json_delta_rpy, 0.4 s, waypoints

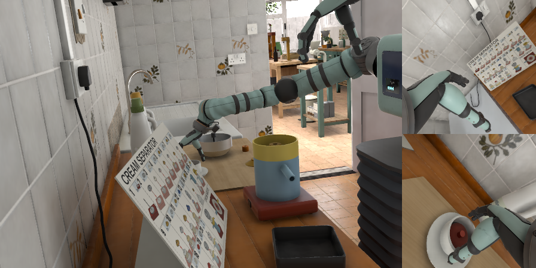R 659 -359 63, 0 -1 -100, 100 0 0, 81, tips 13 -8 103, 21 88 104, 6 89 105. L 443 380 451, 0 0 -100, -100 0 0, 81, tips 13 10 103, 18 -89 104, 3 -90 105. Base. Camera 747 1065 502, -9 -97 -23, -99 12 -10

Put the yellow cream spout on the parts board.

{"right": {"position": {"x": -21.8, "y": 46.7, "z": 44.5}, "rotation": {"roll": -0.6, "pitch": 1.8, "yaw": 5.2}, "grip": 0.64, "thumb": {"thumb_x": -0.1, "thumb_y": 16.8, "thumb_z": 1.1}, "index": {"index_x": -0.8, "index_y": -20.2, "index_z": 1.2}, "middle": {"middle_x": -0.1, "middle_y": -17.1, "middle_z": 0.0}}, "left": {"position": {"x": -0.1, "y": -0.1, "z": 0.1}}, "base": {"forward": 0.1, "left": 0.0, "turn_left": 0.0}}
